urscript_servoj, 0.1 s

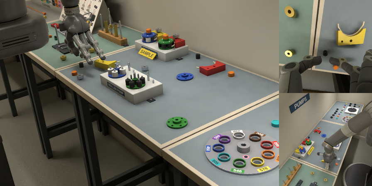R joints -77 56 -38 113 52 41 67, 402 336 50, 0 -1 -100, 14 -99 1, 20, tips 0 -23 158, 30 123 159, 0 21 160, -30 124 157. Torso joints 925. Base. Camera -175 -1113 602, 45 78 -44, 84 -54 -10
servoj([-1.3402, 0.9820, -0.6628, 1.9723, 0.9106, 0.7088, 1.1664])
rq_move(221)
set_thumb([0.000, -0.023, 0.158])
set_index([0.030, 0.123, 0.159])
set_middle([0.000, 0.021, 0.160])
set_ring([-0.030, 0.124, 0.157])
set_torso([0.925])
set_base([0.000, 0.000, 0.0000])

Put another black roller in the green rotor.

servoj([-1.3335, 0.9801, -0.6552, 1.9778, 0.9287, 0.6945, 1.1554])
set_index([0.030, 0.125, 0.156])
set_middle([0.000, 0.022, 0.161])
set_base([0.000, 0.000, -0.0004])
